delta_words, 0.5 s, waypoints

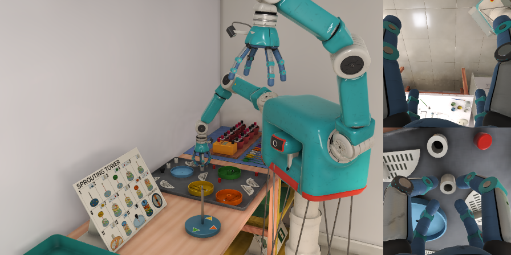R 40 872 2009, 0 100 0, 11 0 -99, 34, tips 0 -24 123, 24 0 123, 0 24 123, -24 0 123. L 167 200 1017, -9 100 -3, -28 0 96, 126, tips 0 73 123, 73 0 123, 0 -73 123, -73 0 123. Base. Camera 916, -1 31 95, 100 2 0

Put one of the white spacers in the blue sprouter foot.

R right 1 down 22 tipaway 0 close 1t500500500i500500500m500500500r500500500 L right 0 B500500500
